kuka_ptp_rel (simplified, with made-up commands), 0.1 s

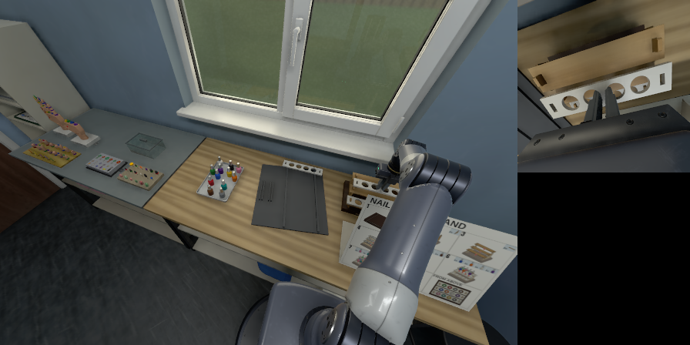R joints 16 70 40 0 70 -15, 675 -177 132, 0 0 -100, -3 -100 0, 9. Torso joints 547. Base. Camera 16 178 810, 63 22 -75, 32 -95 0

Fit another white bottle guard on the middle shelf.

PTP_REL {A1 0.02, A2 0.77, A3 -0.24, A4 0.00, A5 -0.52, A6 -0.02}
GRIP(0.0)
